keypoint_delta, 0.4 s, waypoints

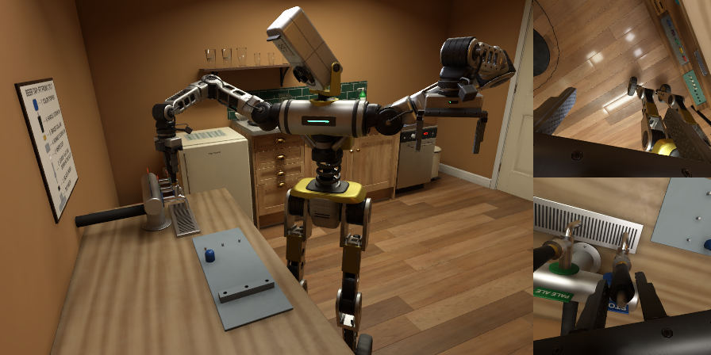R -373 373 1182, 0 100 0, 75 0 -67, 33. L 416 218 765, 0 100 0, -91 0 41, 110. Base. Camera 641, -2 34 94, 100 5 0

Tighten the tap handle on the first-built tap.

R500500500488500453512500548 L500500500 B500500500
